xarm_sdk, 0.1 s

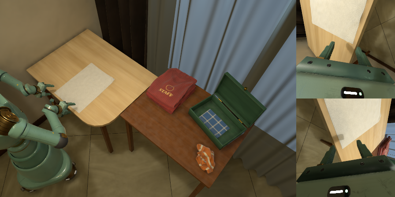R 413 -126 61, 68 0 -74, 74 0 68, 67. L 411 127 60, 68 0 -73, -73 0 -68, 67. Base. Camera 99 -1130 1615, 41 34 -84, 66 -75 2
right.set_servo_cartesian([412.8, -126.3, 61.1, 137.5, -0.2, 90.0])
right.set_gripper_position(518)
left.set_servo_cartesian([411.0, 127.1, 60.1, -137.3, -0.2, -89.9])
left.set_gripper_position(517)
base.move(0.0, 0.0, 0.0)

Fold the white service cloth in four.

right.set_servo_cartesian([409.0, -126.2, 40.0, 132.2, -0.2, 90.0])
left.set_servo_cartesian([407.1, 127.4, 39.6, -132.1, -0.1, -89.9])
left.set_gripper_position(523)
base.move(-0.1, 0.0, 0.0)
